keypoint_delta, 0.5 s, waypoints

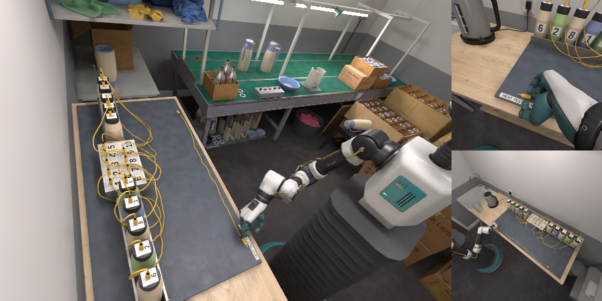R 279 811 404, 21 87 -44, -90 0 -44, 9, tips 17 30 106, 18 64 108, 6 43 74, -10 40 66, -21 39 59. Base. Camera 870, 15 68 71, 98 -21 0

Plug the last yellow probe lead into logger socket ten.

R471545485512500509506500500t500499500i500500500m500500501r500500499l499500500 B500500500
